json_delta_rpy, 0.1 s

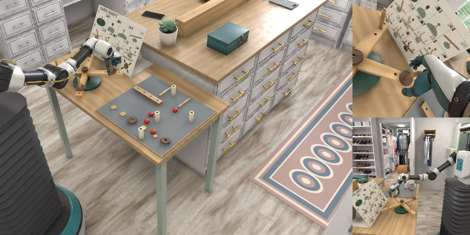R 693 -171 902, 0 0 -100, 96 27 0, 70, tips 15 5 124, 24 90 126, 6 89 125, -10 40 63, -21 39 58. Base. Camera -628 -1217 2088, 66 32 -69, 45 -89 2

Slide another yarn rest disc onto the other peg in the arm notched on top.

{"arm": {"position": {"x": 0.0, "y": 0.3, "z": 22.1}, "grip": 0.75}}
